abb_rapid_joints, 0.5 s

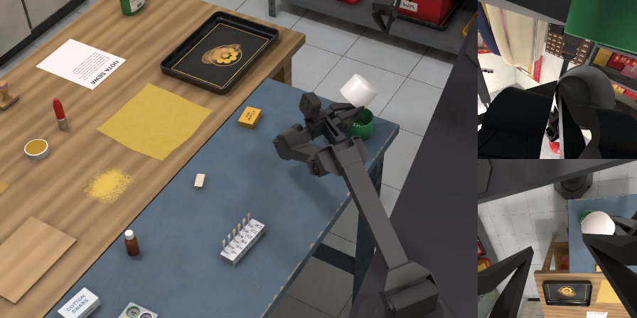R joints 50 8 77 -2 99 47, 311 -178 276, -1 -6 -100, -4 100 -6, 66. L joints 42 61 64 99 95 -127, 329 -41 113, -64 -75 17, 76 -65 3, 4. Camera -65 1333 1377, 33 -62 -71, -91 -42 -6
T_ROB_R: MoveAbsJ [50.2,7.6,76.7,-1.7,99.1,47.4], vmax, fine, tool0;
T_ROB_R: g_MoveTo 66.0;
T_ROB_L: MoveAbsJ [41.9,61.4,63.8,98.7,94.7,-126.5], vmax, fine, tool0;
T_ROB_L: g_MoveTo 3.7;

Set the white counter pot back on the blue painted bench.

T_ROB_L: MoveAbsJ [42.5,55.1,66.3,88.9,87.0,-121.8], vmax, fine, tool0;
T_ROB_L: g_MoveTo 0.0;
